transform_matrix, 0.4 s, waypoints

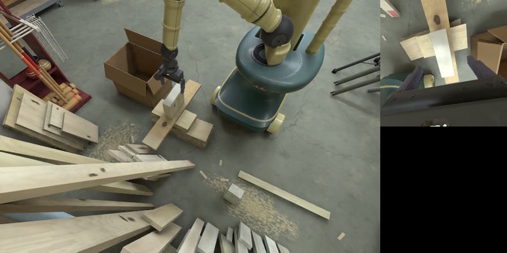R 281 -359 346, 1 -1 -100, 4 -100 1, 110. Camera 812 80 1112, -43 -26 -87, -53 85 0
matrix: 0.999 0.044 0.007 0.281 0.044 -0.999 -0.010 -0.359 0.006 0.010 -1.000 0.346; gripper: 0.110

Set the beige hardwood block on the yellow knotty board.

matrix: 0.999 0.043 0.005 0.281 0.043 -0.999 -0.006 -0.359 0.005 0.006 -1.000 0.375
